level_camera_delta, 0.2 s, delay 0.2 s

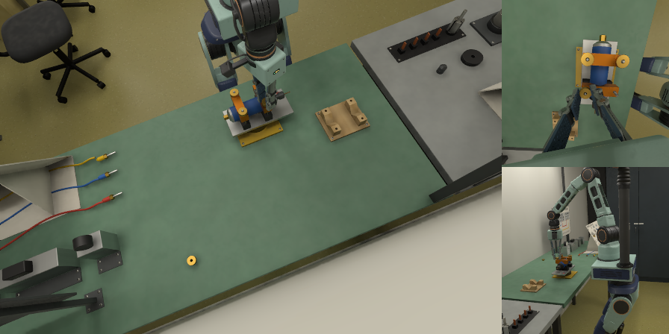R -28 641 443, 0 100 0, -64 0 77, 24. Base. Camera 789, -10 93 36, 99 11 0

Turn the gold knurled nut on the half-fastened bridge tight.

R500500500500604500477 B500500500
